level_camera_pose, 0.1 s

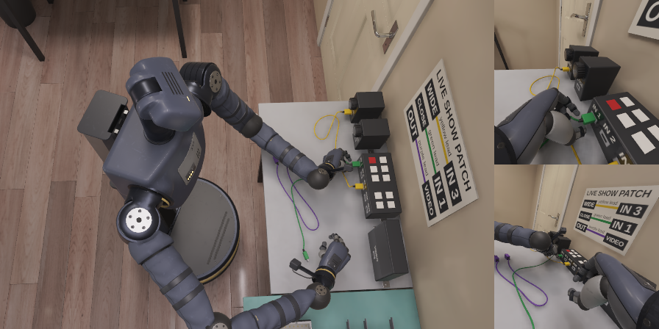R 298 1366 296, 4 84 55, 66 -43 61, 6, tips 15 32 123, 16 61 124, 6 44 73, -10 40 65, -21 39 59. L 424 1483 611, 71 71 2, 2 0 -100, 11, tips 15 -28 125, 15 -66 125, 7 -43 74, -10 -40 66, -21 -39 59. Base. Camera 2322, 3 93 38, 100 -3 0
R575841324504584555566457561006t500500500i500500500m500500500r500500500l500500500 L606871403571571502502500400011t500500500i500500500m500500500r500500500l500500500 B500500500

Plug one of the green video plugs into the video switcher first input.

R571847317499590544581475553007t500496501i499504501m500500501r500500501l500500501 L606870403571571502502500400015t500503499i500498500l500500499
